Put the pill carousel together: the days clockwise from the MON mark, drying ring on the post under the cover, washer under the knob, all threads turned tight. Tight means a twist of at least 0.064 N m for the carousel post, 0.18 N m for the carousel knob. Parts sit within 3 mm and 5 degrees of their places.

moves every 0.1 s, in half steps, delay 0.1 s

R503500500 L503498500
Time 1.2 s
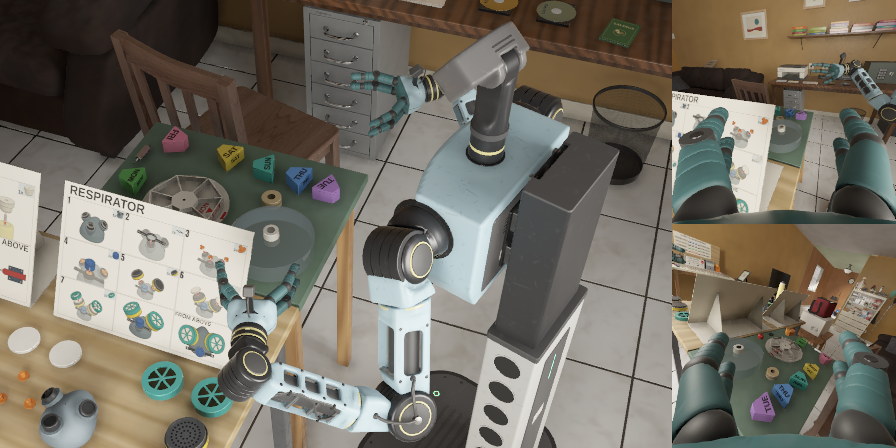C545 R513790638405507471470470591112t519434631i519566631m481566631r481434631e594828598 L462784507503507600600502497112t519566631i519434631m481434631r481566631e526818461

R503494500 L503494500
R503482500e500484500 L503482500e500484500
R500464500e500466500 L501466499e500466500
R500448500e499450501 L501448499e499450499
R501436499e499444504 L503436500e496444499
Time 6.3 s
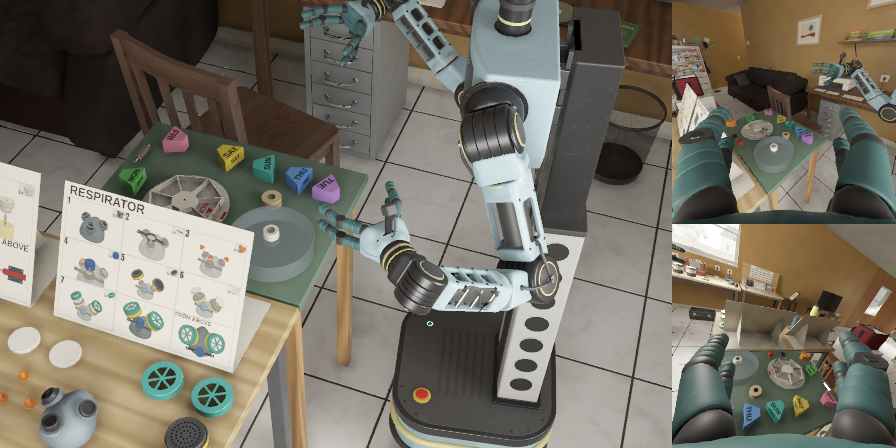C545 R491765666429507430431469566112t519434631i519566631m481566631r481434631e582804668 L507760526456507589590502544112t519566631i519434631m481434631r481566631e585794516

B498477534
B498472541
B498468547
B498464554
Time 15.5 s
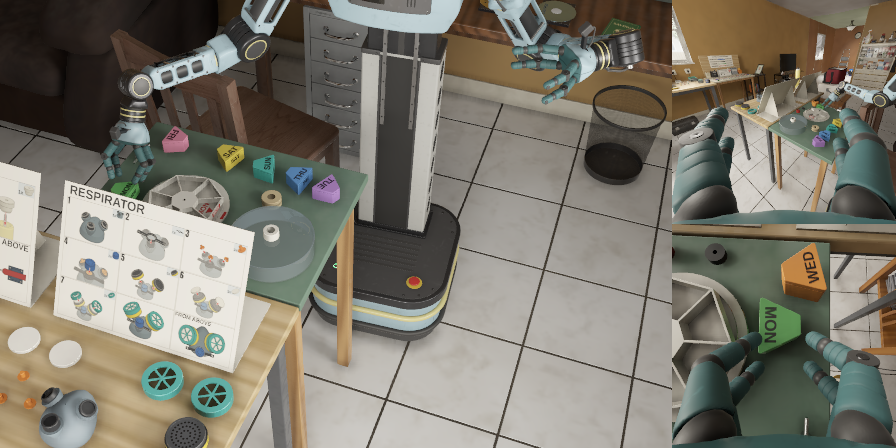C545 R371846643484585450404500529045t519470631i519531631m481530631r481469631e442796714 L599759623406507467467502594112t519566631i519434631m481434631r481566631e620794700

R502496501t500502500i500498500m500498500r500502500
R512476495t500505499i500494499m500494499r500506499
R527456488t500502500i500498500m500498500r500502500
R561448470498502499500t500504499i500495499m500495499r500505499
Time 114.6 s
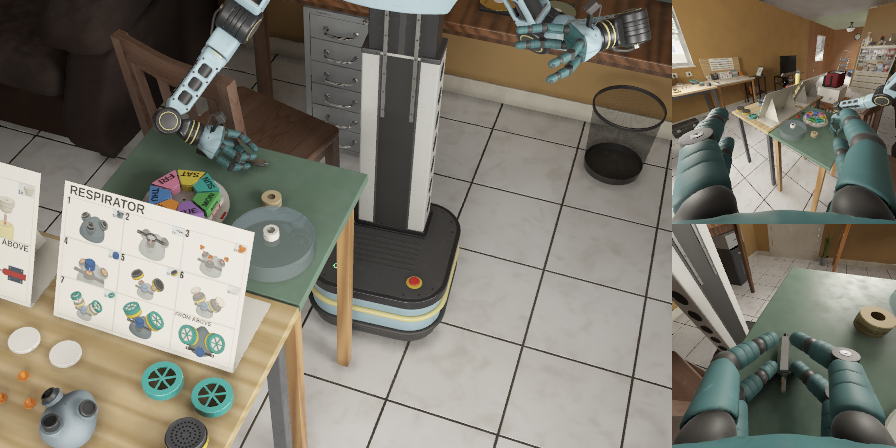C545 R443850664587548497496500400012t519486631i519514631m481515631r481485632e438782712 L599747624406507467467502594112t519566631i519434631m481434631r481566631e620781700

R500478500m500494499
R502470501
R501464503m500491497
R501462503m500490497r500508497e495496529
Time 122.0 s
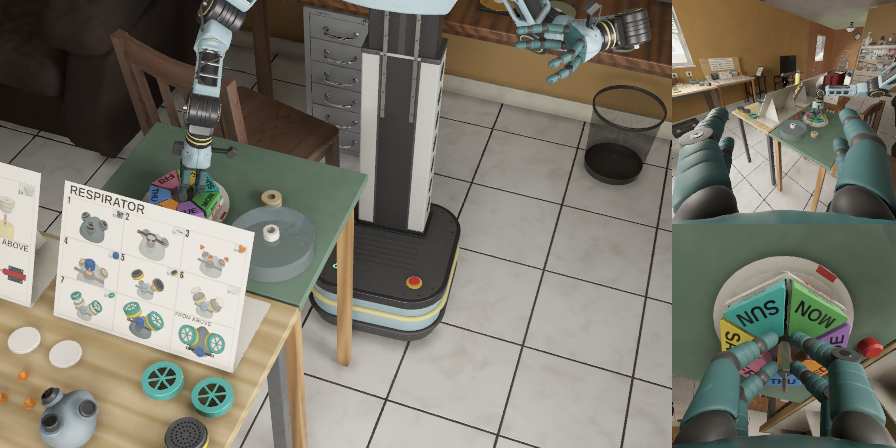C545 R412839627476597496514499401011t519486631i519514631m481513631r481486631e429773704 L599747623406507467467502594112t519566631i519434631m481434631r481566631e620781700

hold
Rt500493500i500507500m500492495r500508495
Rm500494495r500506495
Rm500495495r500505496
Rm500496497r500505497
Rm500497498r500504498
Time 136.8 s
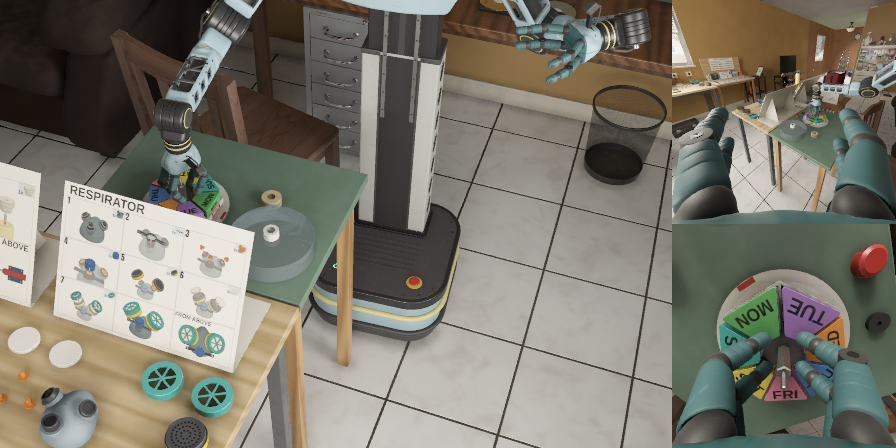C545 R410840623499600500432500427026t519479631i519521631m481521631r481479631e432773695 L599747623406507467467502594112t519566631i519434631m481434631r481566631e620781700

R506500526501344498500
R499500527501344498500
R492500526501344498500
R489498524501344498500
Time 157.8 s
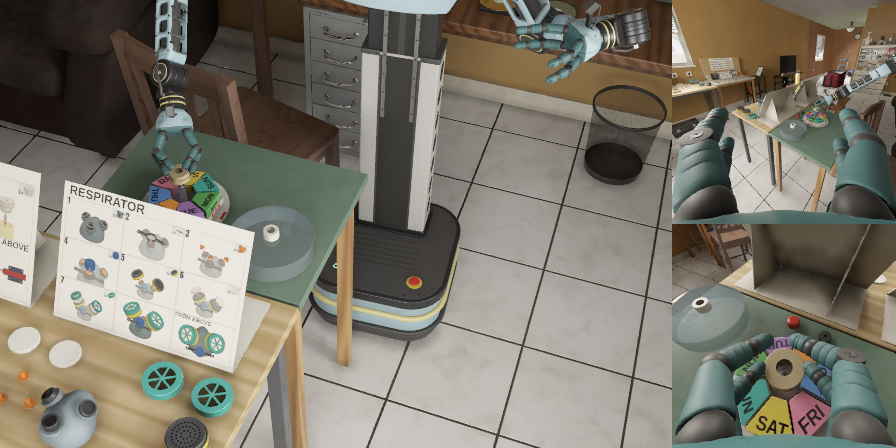C545 R407824624511557419401500487015t519482628i519513627m481529631r481472631e409742726 L599747623406507467467502594112t519566631i519434631m481434631r481566631e620781700

R502532501
R502538501
R502546501
R501550503
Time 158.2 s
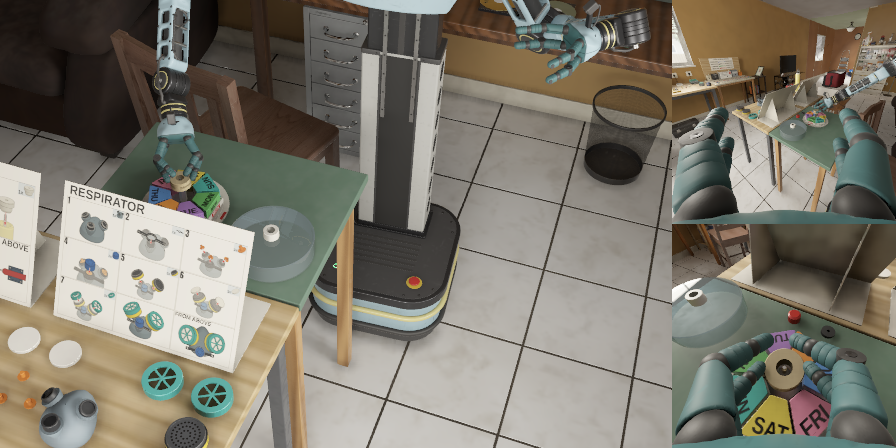C545 R407830624511557419401500487015t519482628i519513627m481529631r481472631e410747725 L599747623406507467467502594112t519566631i519434631m481434631r481566631e620781700

R502538501
hold
hold
hold
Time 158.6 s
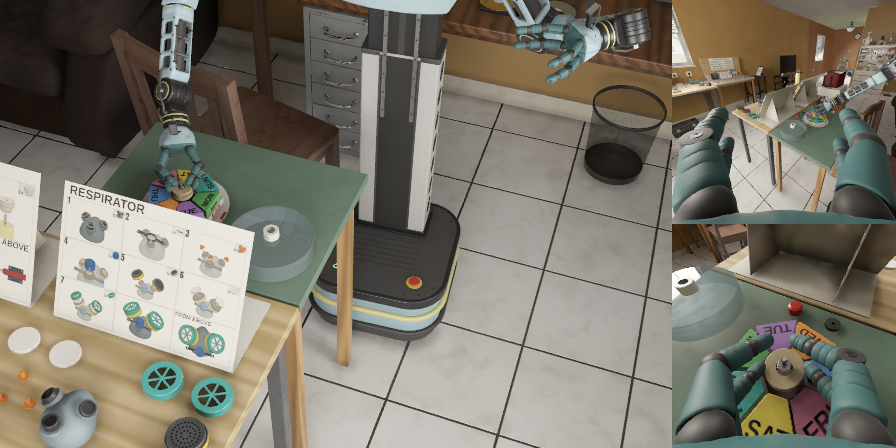C545 R407837624511557419401500487015t519482628i519513627m481529631r481472631e412752723 L599747623406507467467502594112t519566631i519434631m481434631r481566631e620781700

R501498503
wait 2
Rt500497501i500503502m500486497r500514497
Rt500489502i500513503m500496499r500503499
Rt500481503i500523504m500507500r500492500
Rt500482502i500523503m500510500r500489500
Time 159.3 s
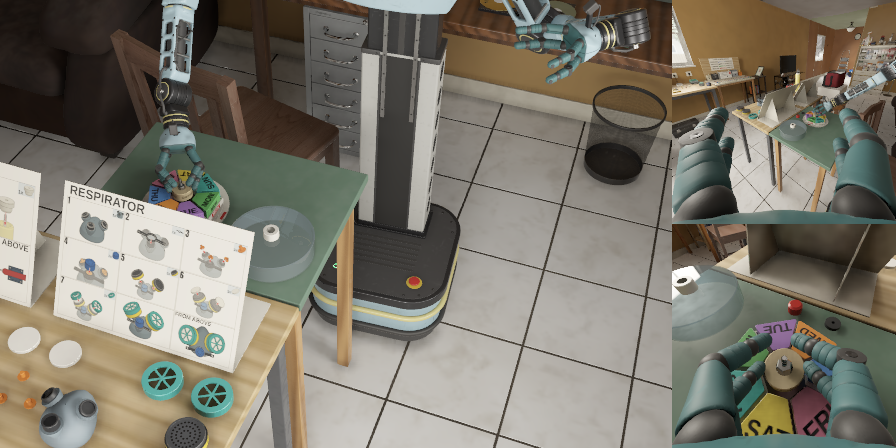C545 R407837624511557419401500487023t519478629i519517629m481529631r481471631e412752723 L599747623406507467467502594112t519566631i519434631m481434631r481566631e620781700

Rm500511500r500489500
Rm500506500r500494500
Rr500498500
hold
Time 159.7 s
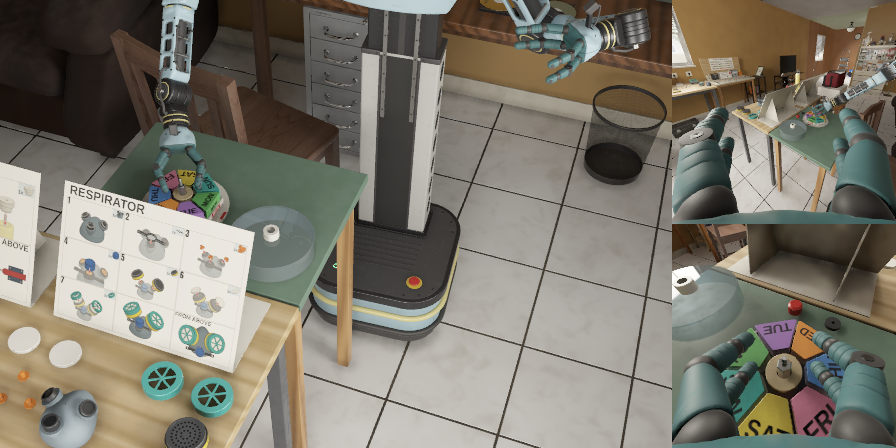C545 R407837624511557419401500487062t519461631i519538632m481539631r481460631e412752723 L599747623406507467467502594112t519566631i519434631m481434631r481566631e620781700

hold
R503478499
R509456496
R535442478
R568444460500498500500
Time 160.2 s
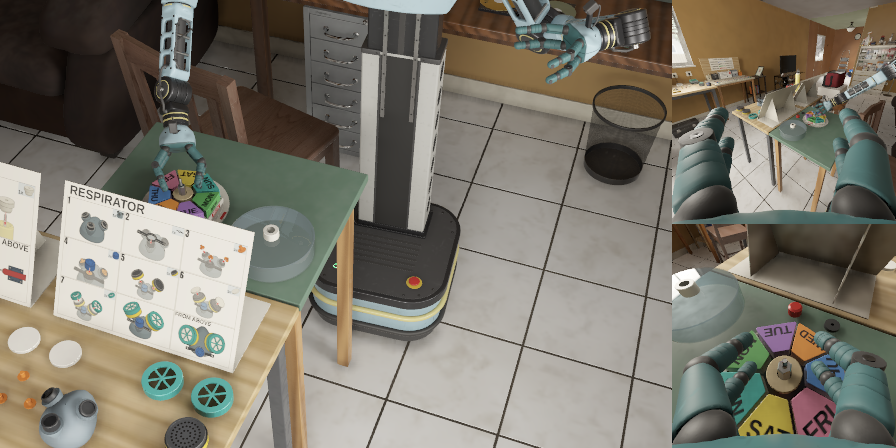C545 R407834624511557419401500487063t519460631i519539632m481539631r481460631e411750724 L599747623406507467467502594112t519566631i519434631m481434631r481566631e620781700

R601460440
R618476429
R627488422
R629494421e528558447
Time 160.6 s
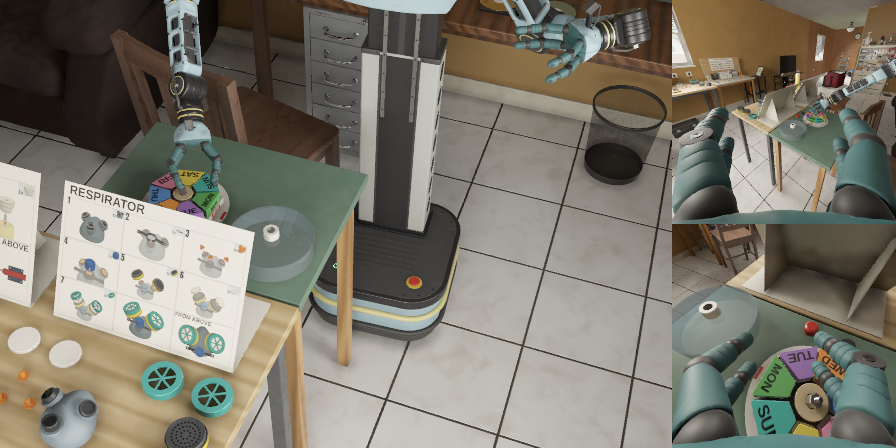C545 R420827616511558419401500486063t519460631i519539632m481539631r481460631e411750722 L599747624406507467467502594112t519566631i519434631m481434631r481566631e620781700

R630494420e533558438
R629496421
R629496421
R623498425
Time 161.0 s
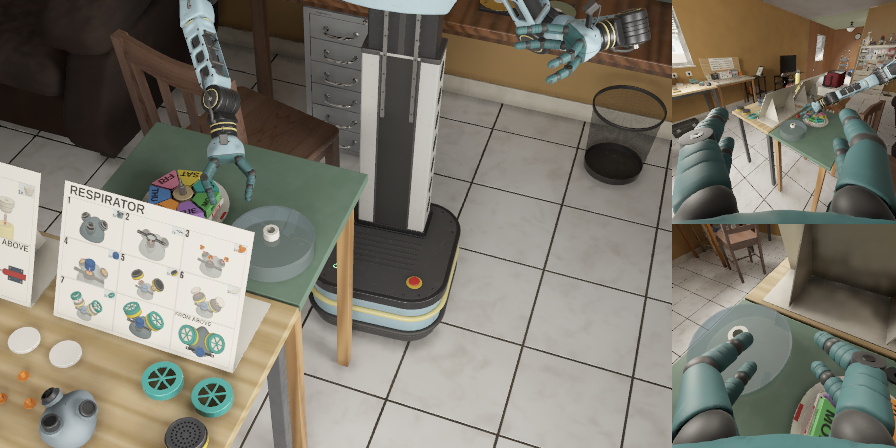C545 R441827602511558419401500486063t519460631i519540632m481539631r481460631e416760712 L599747623406507467467502594112t519566631i519434631m481434631r481566631e620781700

R603510439
R577520456
R545522477
hold
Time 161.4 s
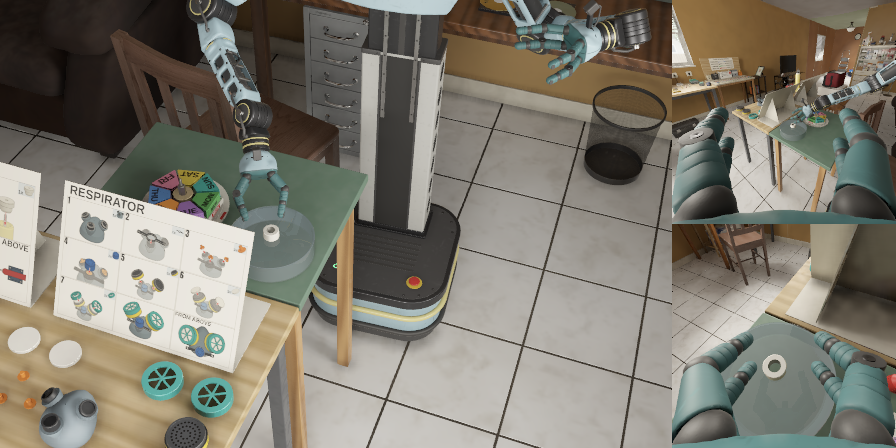C545 R457828592511558419401500486063t519460631i519540632m481539631r481460631e425769702 L599747623406507467467502594112t519566631i519434631m481434631r481566631e620781700

hold
hold
hold
hold
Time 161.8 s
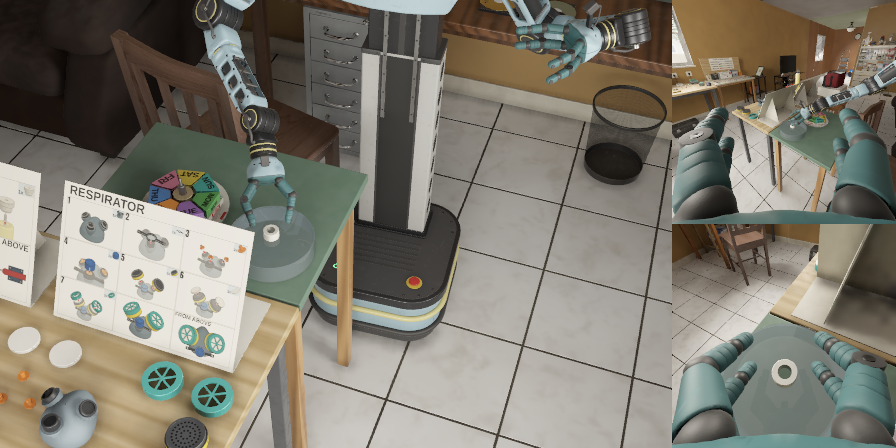C545 R461830590511557419401500486063t519460631i519540632m481539631r481460631e428771701 L599747623406507467467502594112t519566631i519434631m481434631r481566631e620781700

hold
hold
R497498501
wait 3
R499512502t500506500i500495500m500494500r500506500
R500526500t500512500i500489500m500488500r500512500
R500540500t500512500i500488500m500488500r500512500e518514492
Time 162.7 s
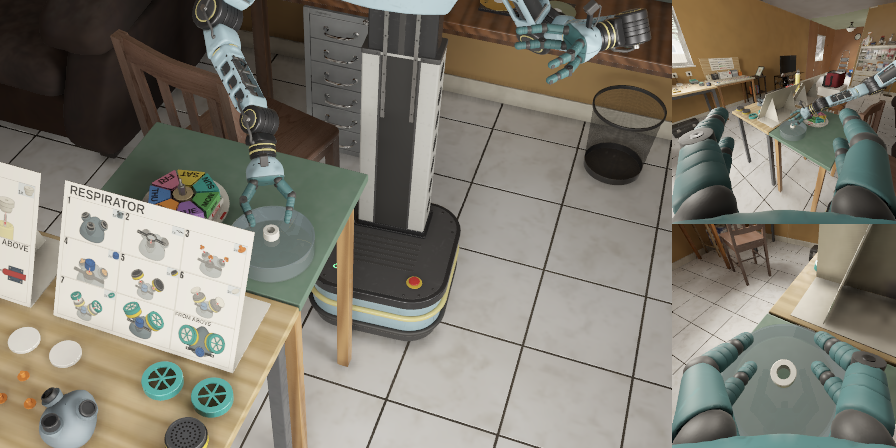C545 R460830589511557419401500486061t519462631i519539632m481539631r481461631e428771701 L599747623406507467467502594112t519566631i519434631m481434631r481566631e620781700

R500540500t500512500i500488500m500488500r500512500e518514492
R501530503t500512500i500487499m500488500r500512500e515510494
Rt500512500i500487499m500488500r500512500
Rt500506500i500494500m500499500r500499500
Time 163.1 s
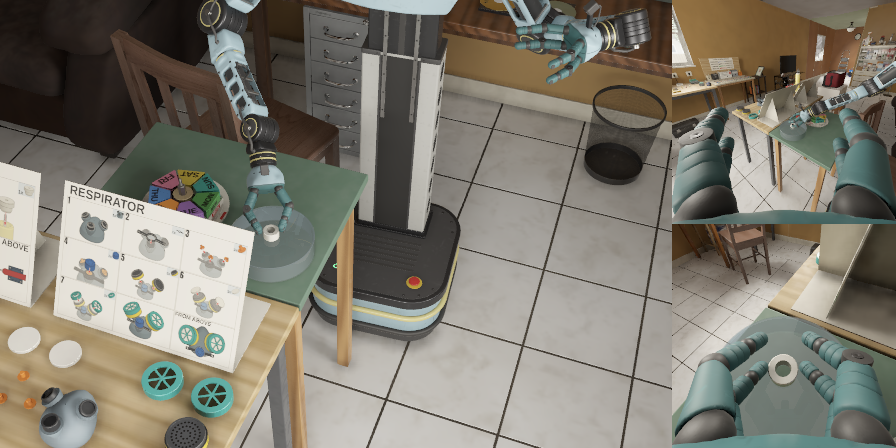C545 R461836589511557419401500486031t519478631i519524632m481524631r481475631e430773700 L599747623406507467467502594112t519566631i519434631m481434631r481566631e620781700

Rt500504500i500495500m500501499
Rt500502499i500498499m500494498r500507498
R500494500t500506498i500492497m500487497r500515497
R499466502t500510496i500486494m500480494r500521494
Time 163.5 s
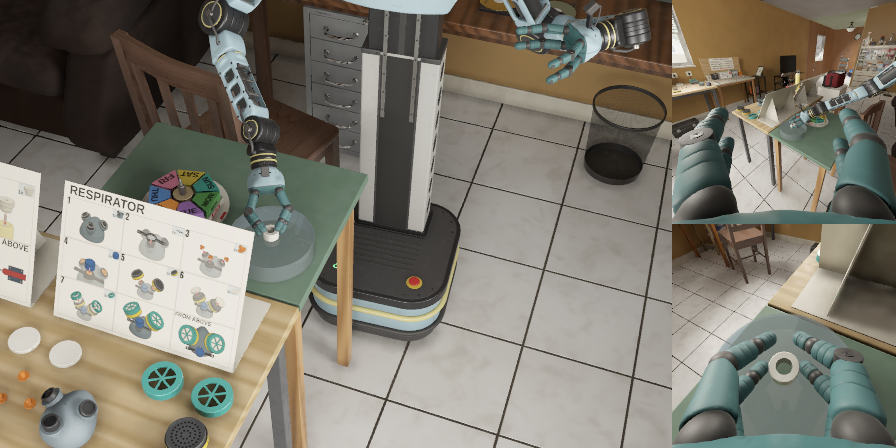C545 R461837589511557419401500486015t519485631i519517631m481525631r481475632e431774700 L599747623406507467467502594112t519566631i519434631m481434631r481566631e620781700

R498434503t500511495i500484493m500477492r500524491
R492404507t500507497m500477492
R482392515500502500500t500501499i500497499m500481494r500519493e445448515
R456402528500506500500t500494502i500507503m500491498r500508498e441444531
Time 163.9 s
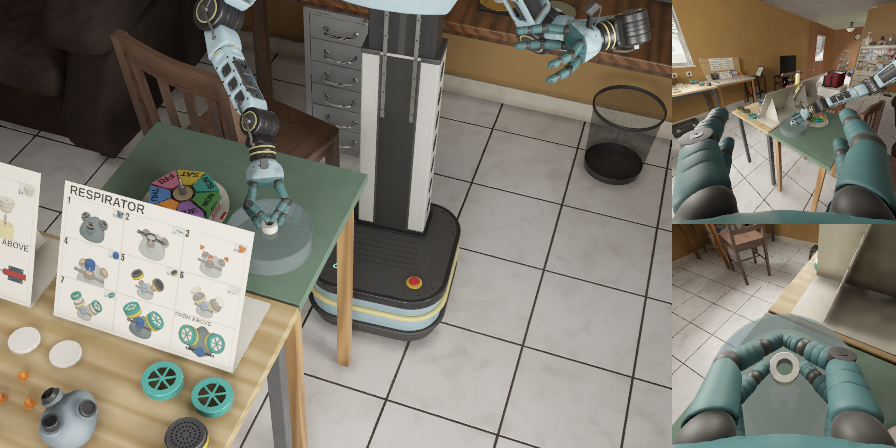C545 R460829590511557419401500486000t519494628i519506627m481524631r481478631e427770701 L599747623406507467467502594112t519566631i519434631m481434631r481566631e620781700

R433422545500510500500i500508503m500492498r500507498e441442547
R409448559500512500500t500497501i500504501m500489497r500510497e446444564
R398466566500514500500t500505498i500494497m500481494r500518494e451442571
R392480570500514500500t500509496i500487494m500476491r500523491e459442573
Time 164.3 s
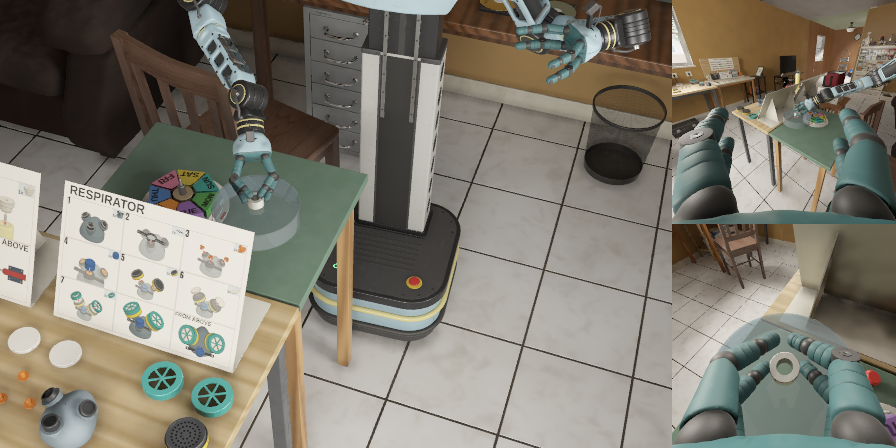C545 R453817594508558419401500490006t519489629i519511629m481524632r481477632e418761707 L599747623406507467467502594112t519566631i519434631m481434631r481566631e620781700

R392484570500514500500t500507497i500489495e465440570
R389486570499516502500i500494498m500477492e470438566
R391488571499516502500t500498501i500503501m500486496r500513496
R391490571500516500500t500494502i500508503m500492498r500507498
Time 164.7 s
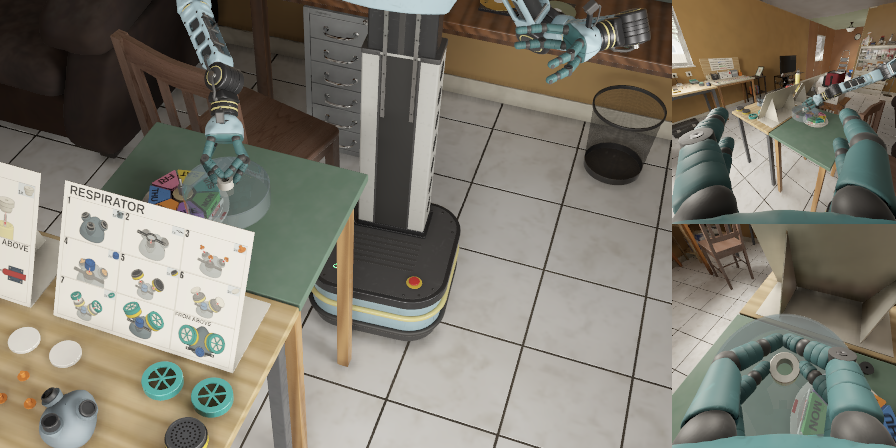C545 R434813607501558418400500499000t519493627i519506626m481524631r481478631e412752719 L599747623406507467467502594112t519566631i519434631m481434631r481566631e620781700

R393492571500514500500t500494502e489448560
R394504569500514500500t500501500i500499500m500485496r500514496e497464558
R402520564500514500500t500508497i500489495m500478492r500522492e506490554
R425544547i500488495m500476492r500523492e517526539
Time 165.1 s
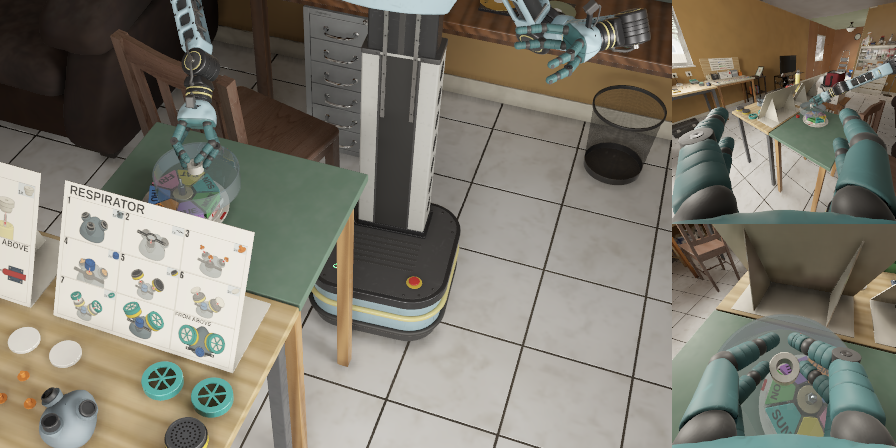C545 R416812618494557418400500507007t519489629i519511629m481524632r481477631e409743729 L599747623406507467467502594112t519566631i519434631m481434631r481566631e620781700

R456560528499508502500
R480552514t500501500i500498499m500481494r500518494
R494534506t500495502i500507503m500491498r500508498
Rt500494502i500509503m500492498r500507498
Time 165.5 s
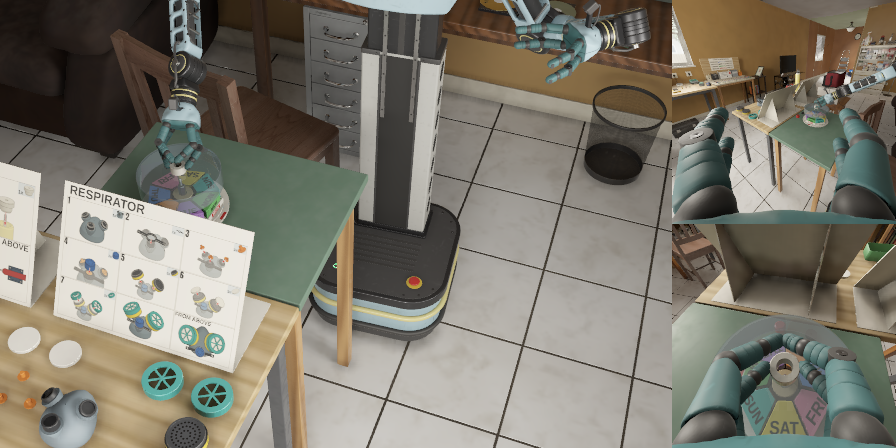C545 R406820624490557419401500512000t519493628i519506627m481524632r481478631e412748734 L599747624406507467467502594112t519566631i519434631m481434631r481566631e620781700

R502506501t500497501i500504502m500489497r500510498
Rt500505498i500494497m500481494r500518494
Rt500509496i500487494m500476491r500523491
Rt500507497i500489495r500523492
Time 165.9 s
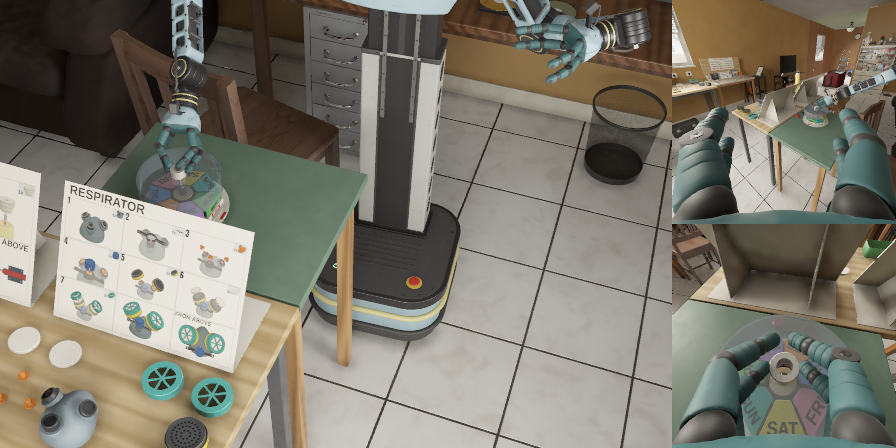C545 R406822624490557419401499512004t519490629i519510629m481524632r481477631e413750734 L599747623406507467467502594112t519566631i519434631m481434631r481566631e620781700

hold
Rt500498501i500502501m500486496r500513496
Rt500493503i500509504m500492498r500507499
Ri500508503
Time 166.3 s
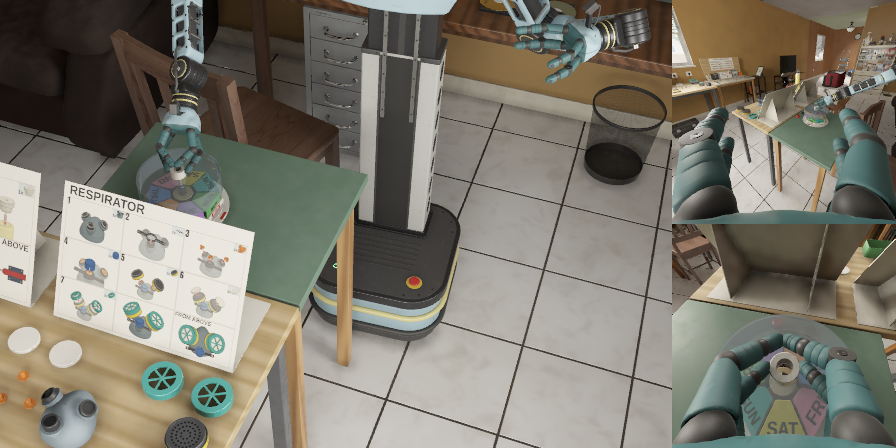C545 R406822624490557419401499512000t519493628i519506627m481524632r481478631e413750734 L599747623406507467467502594112t519566631i519434631m481434631r481566631e620781700

Rt500499501i500503501m500489497r500511497
Rt500506498i500492497m500482494r500519494
Rt500510496i500487494m500477491r500524491
R503498502t500507496
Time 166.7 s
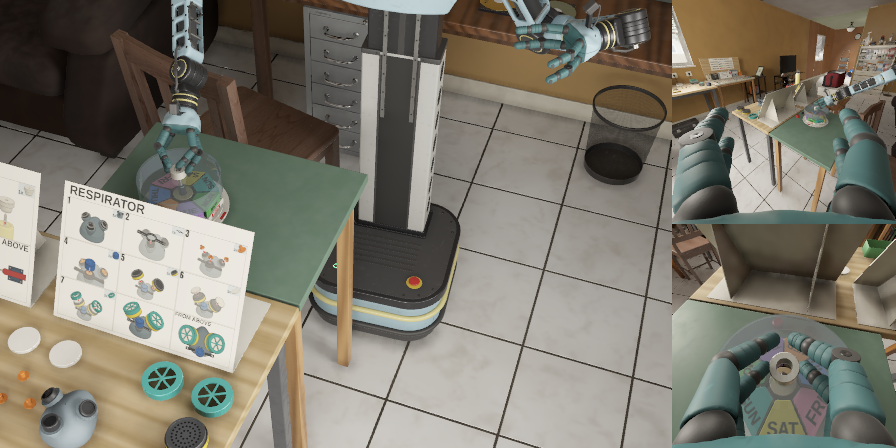C545 R406822624490557419401499512004t519490629i519510629m481524632r481477632e413750734 L599747623406507467467502594112t519566631i519434631m481434631r481566631e620781700

Rt500504498
Rt500498501i500502501m500486496r500514496
Rt500493502i500509503m500493498r500507498
Rt500494502
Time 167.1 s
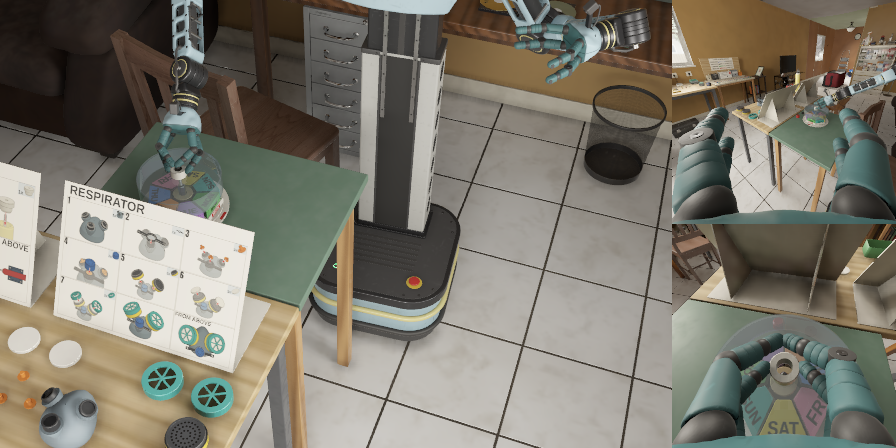C545 R406822624489557419401499512000t519493628i519506627m481523632r481477632e413751734 L599747623406507467467502594112t519566631i519434631m481434631r481566631e620781700

Rt500498501i500503501m500489497r500511497
Rt500506498i500492497m500481494r500518494
Rt500509496i500486494m500476491r500523491
R502502501i500489495m500477492
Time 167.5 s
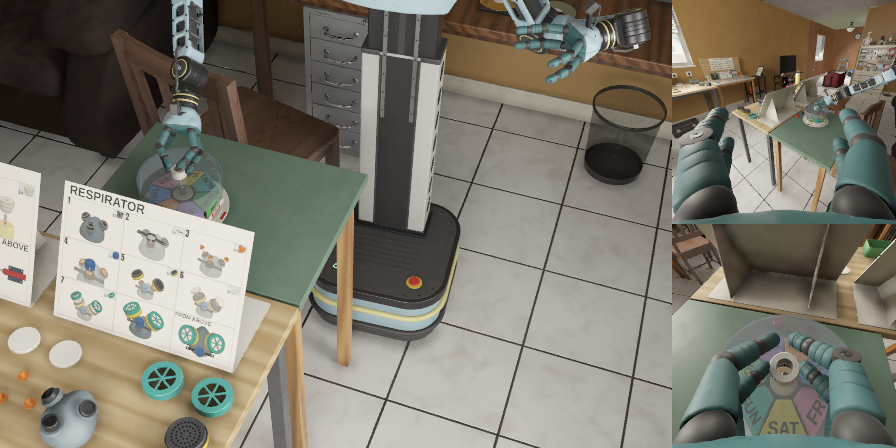C545 R406822624490557419401499512005t519490629i519510628m481524632r481477632e413751734 L599747623406507467467502594112t519566631i519434631m481434631r481566631e620781700

R503510502
R503520502t500498501i500503501m500486496r500513496
R501528503t500494502i500509503m500492498r500507498
R501532503t500494502
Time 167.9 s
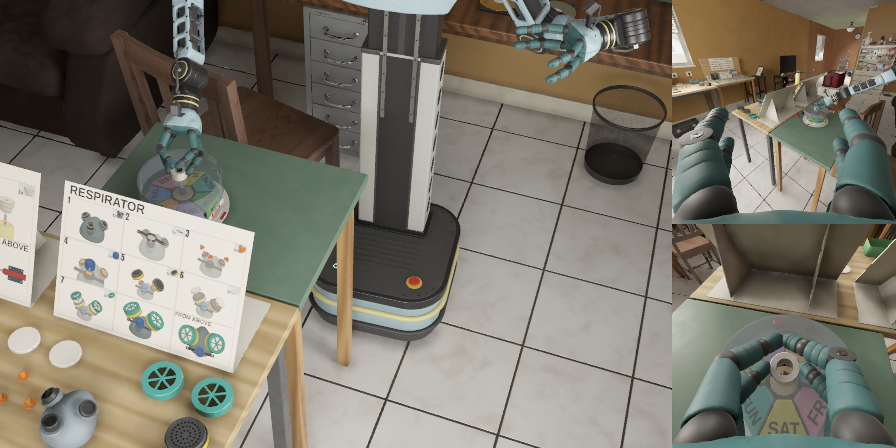C545 R406823624489557419401499512000t519493628i519506627m481524632r481478631e414752734 L599747623406507467467502594112t519566631i519434631m481434631r481566631e620781700

R501534503t500501500i500499500m500485496r500514496
R502534501t500508497i500489495m500478492r500522492
R502536501t500509497i500487495m500477492r500523492
R502534501t500505498i500491496
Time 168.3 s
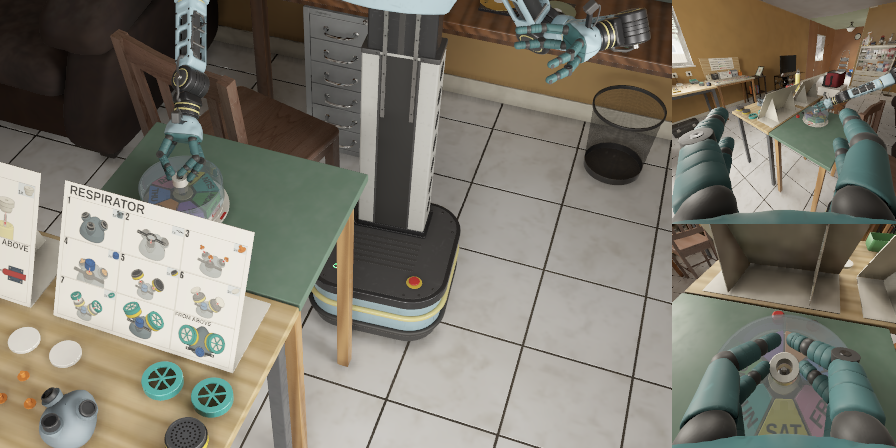C545 R406829624490557419401499512000t519492628i519508627m481523632r481477631e416756733 L599747623406507467467502594112t519566631i519434631m481434631r481566631e620781700

R502532501t500501500i500498499m500481494r500518494
R501522503t500494502i500508503m500491498r500508498
Rt500493502i500509503m500492498r500507498
R501504503t500497501i500504502m500489497r500510497
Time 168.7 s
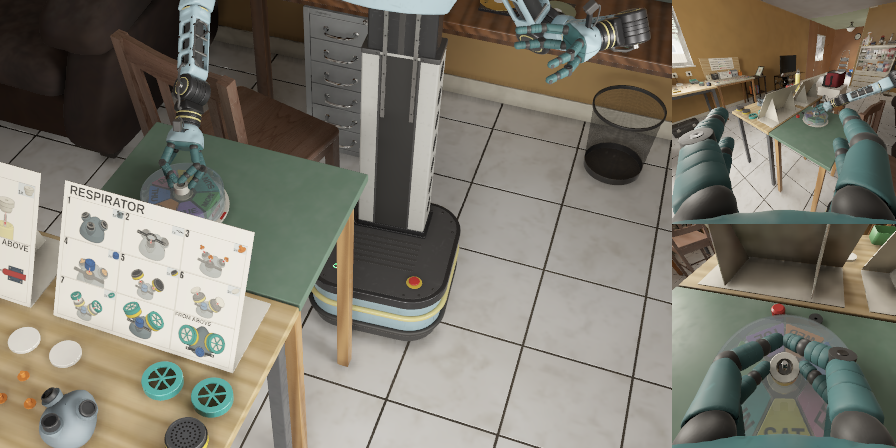C545 R406835624490557419401499512000t519492628i519507627m481524632r481478631e418761732 L599747623406507467467502594112t519566631i519434631m481434631r481566631e620781700

Rt500505498i500493497m500481494r500518494
Rt500509496i500487494m500476491r500523491
Ri500489495r500523492
hold
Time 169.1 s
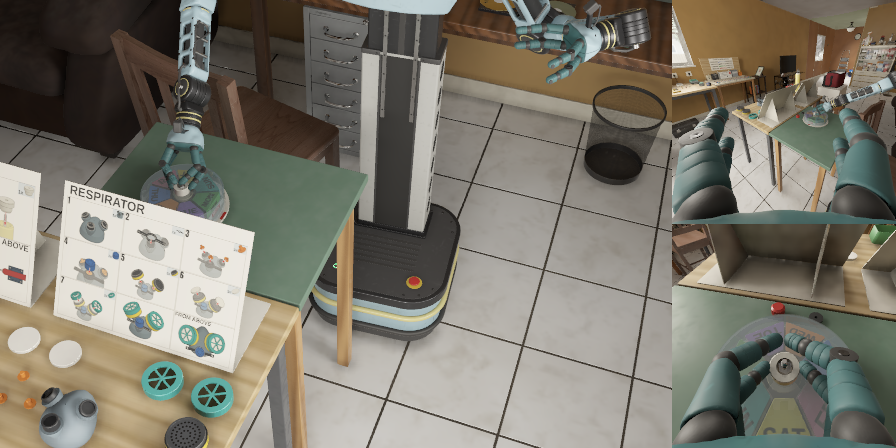C545 R406835624489557419401499512000t519493628i519506627m481524632r481478631e419761732 L599747623406507467467502594112t519566631i519434631m481434631r481566631e620781700

Rt500503499i500495498m500478492r500522492
Rt500495501i500504501m500486495r500513495
Rt500482504i500518504m500500499r500499499
Rt500475504i500527505m500509500r500490500
Rt500480502i500523503m500510500r500489500
Rm500509500
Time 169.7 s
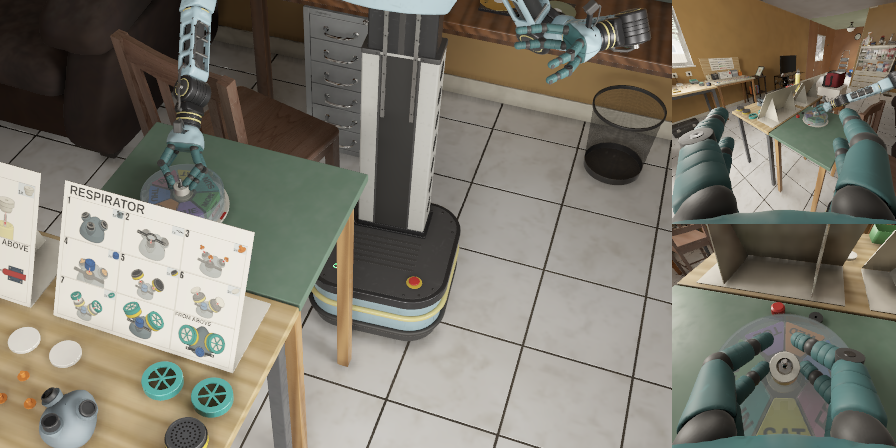C545 R406835624489557419401499512026t519477631i519519630m481526631r481475631e419761732 L599747623406507467467502594112t519566631i519434631m481434631r481566631e620781700

R502498501m500504500r500496500
Ri500502500m500501500
hold
hold
R500474500
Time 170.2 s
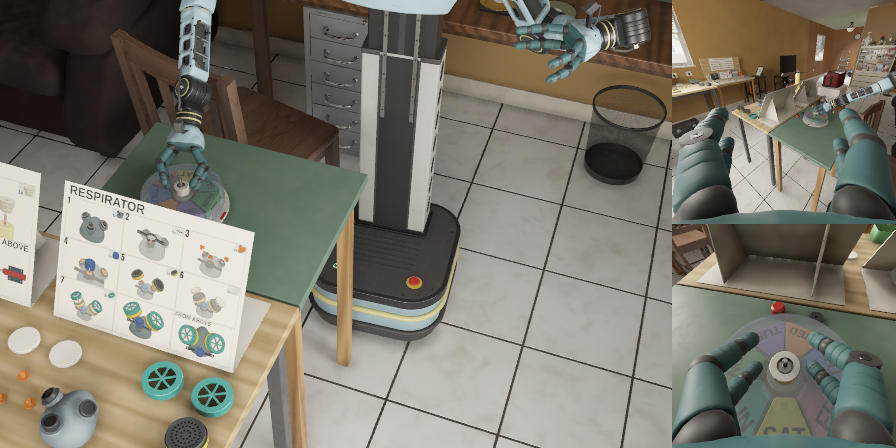C545 R406835624489557419401499512050t519467631i519533631m481534631r481467631e419761732 L599747623406507467467502594112t519566631i519434631m481434631r481566631e620781700

R498450496503502499500
R483428472508510498500
R464426445518524496500
R439438413529540493500
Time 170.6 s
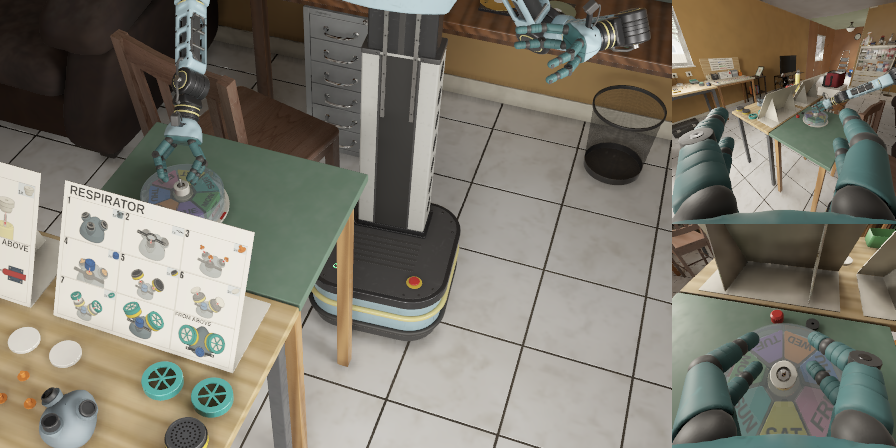C545 R405828622488559420401500515050t519467631i519533631m481534631r481467631e416756732 L599747624406507467467502594112t519566631i519434631m481434631r481566631e620781700

R420454393538550489500
R412466379543554485500
R418472378543554481500
R435488395536546481500
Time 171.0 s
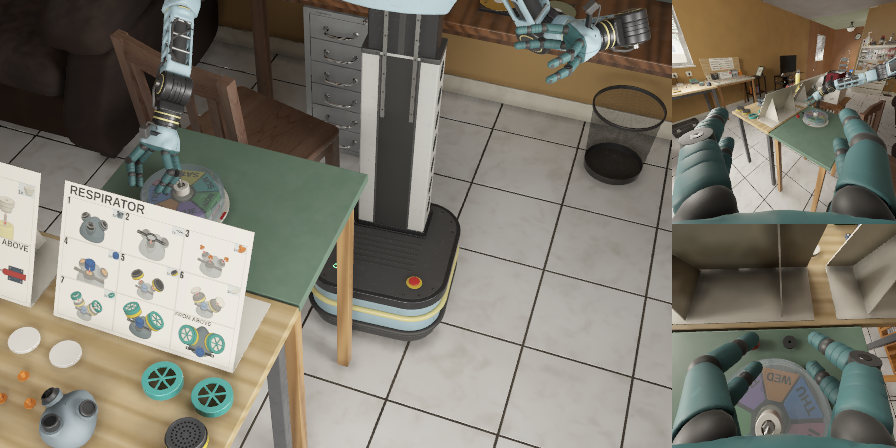C545 R391821605472574439409500541050t519467631i519533631m481534631r481467631e413754714 L599747623406507467467502594112t519566631i519434631m481434631r481566631e620781700

R455504422528536483500
R475510454517522491500
hold
hold
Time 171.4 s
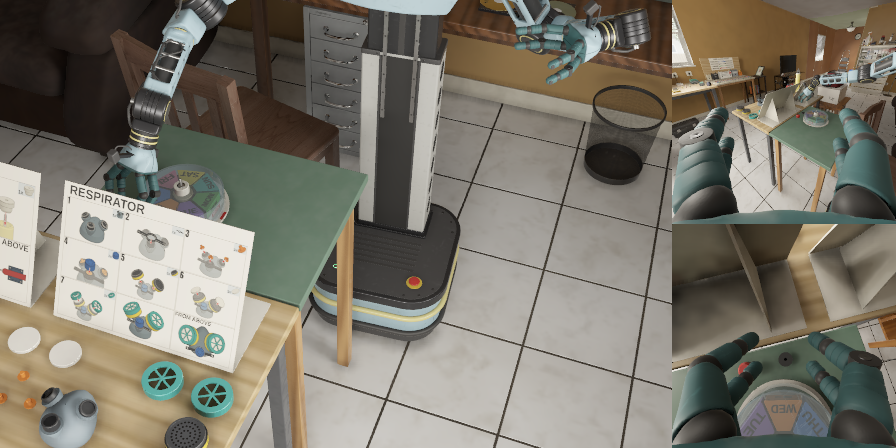C545 R383821593470585457418500558050t519467631i519533631m481534631r481467631e421757690 L599747623406507467467502594112t519566631i519434631m481434631r481566631e620781700

hold
hold
hold
hold
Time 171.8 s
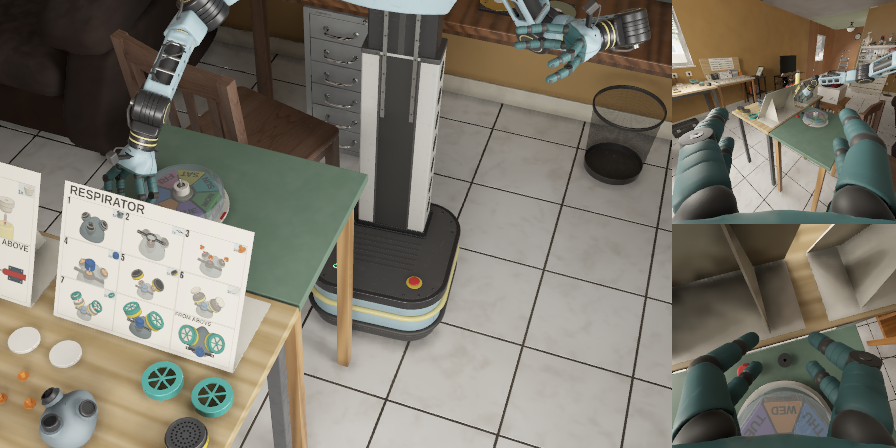C545 R383822593469585457419500559050t519467631i519533631m481534631r481467631e422757687 L599747624406507467467502594112t519566631i519434631m481434631r481566631e620781700

hold
R501500503
R501500503
hold
R502500501
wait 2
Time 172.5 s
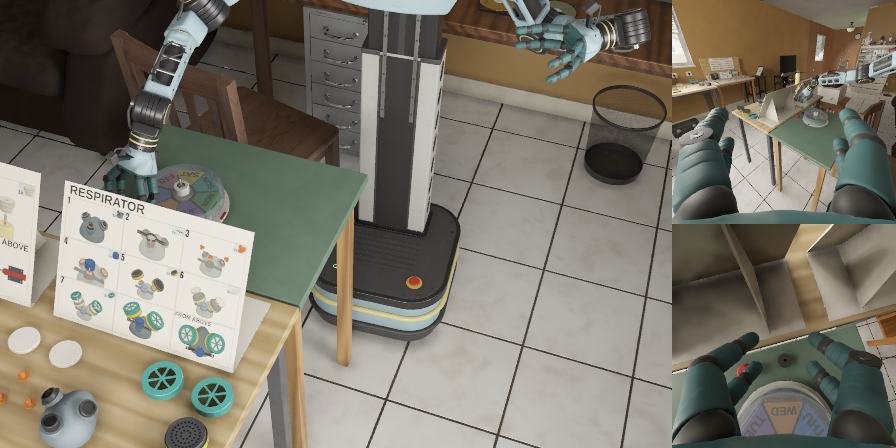C545 R383822593469585457419500559050t519467631i519533631m481534631r481467631e422757687 L599747623406507467467502594112t519566631i519434631m481434631r481566631e620781700

hold
R501502503 L501504503
R501514503e501516498 L501514503e502514501
R501532503e502534497 L501532503e502532501
R501552503e504550498 L501550503e500548500
R500562500e506558494 L502562501e497556501
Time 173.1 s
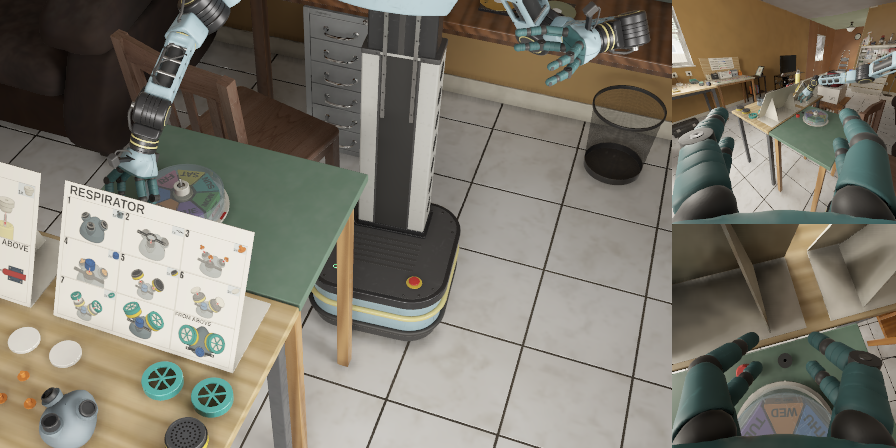C545 R383824593469585457419500559050t519467631i519533631m481534631r481467631e422759687 L599749624406507467467502594112t519566631i519434631m481434631r481566631e620783700

R500562500e505558496 L502564501e497558501
R499558502e502558497 L501560503e497558501
R501556503e501556498 L501558503e500556500
R501554503e501556498 L501554503e500556500
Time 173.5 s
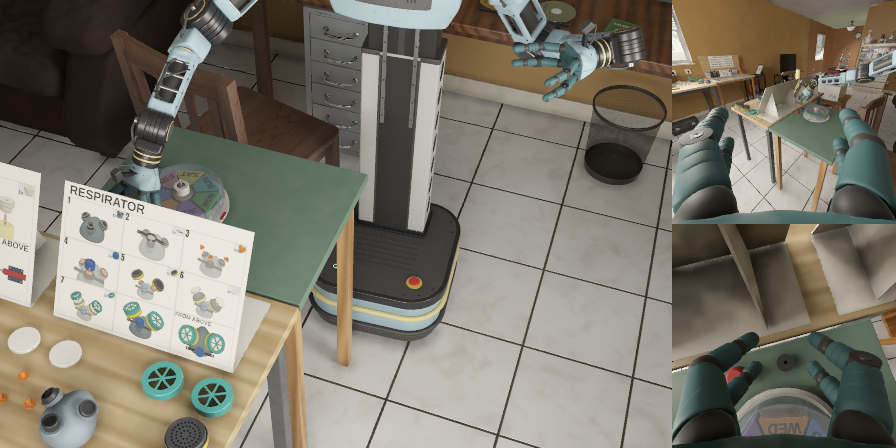C545 R383835592469585457419500559050t519467631i519533631m481534631r481467631e423768687 L599759623406507467467502594112t519566631i519434631m481434631r481566631e619792700

R501552503e500554500 L499552502e503554499
R501540503e496552502 L499542502e506554497
R501524503e496536502 L499526502e507538495
hold
